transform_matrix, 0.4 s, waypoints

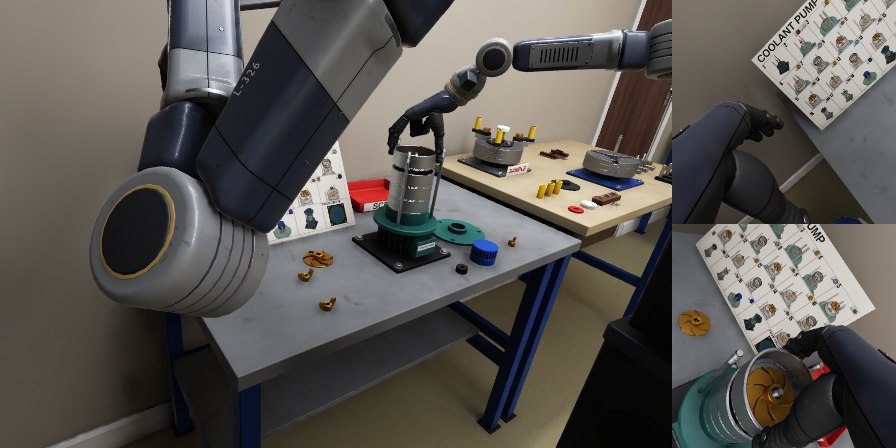R 522 -129 240, 0 0 -100, 74 68 0, 87, tips 15 -2 125, 24 99 125, 6 100 126, -10 41 58, -21 41 52. L 383 329 336, 0 0 -100, -100 0 0, 96, tips 15 12 123, 21 -106 124, 4 -106 125, -13 -107 122, -28 -104 102. Base. Camera -222 424 491, 80 -40 -43, -41 -91 8
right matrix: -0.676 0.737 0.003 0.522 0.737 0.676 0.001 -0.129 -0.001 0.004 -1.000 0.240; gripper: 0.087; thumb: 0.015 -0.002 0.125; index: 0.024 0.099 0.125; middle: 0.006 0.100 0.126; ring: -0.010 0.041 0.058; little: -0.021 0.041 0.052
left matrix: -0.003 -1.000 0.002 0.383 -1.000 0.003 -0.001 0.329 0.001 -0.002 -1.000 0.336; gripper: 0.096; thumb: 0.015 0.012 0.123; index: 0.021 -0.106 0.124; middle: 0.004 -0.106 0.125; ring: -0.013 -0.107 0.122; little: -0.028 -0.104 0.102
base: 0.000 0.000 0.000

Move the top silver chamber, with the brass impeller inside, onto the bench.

right matrix: -0.676 0.737 0.004 0.520 0.737 0.676 0.003 -0.126 -0.001 0.005 -1.000 0.293; gripper: 0.072; thumb: 0.018 0.057 0.116; index: 0.021 0.063 0.125; middle: 0.005 0.068 0.122; ring: -0.010 0.041 0.057; little: -0.022 0.042 0.051
left matrix: -0.003 -1.000 0.004 0.383 -1.000 0.003 -0.001 0.329 0.001 -0.004 -1.000 0.336
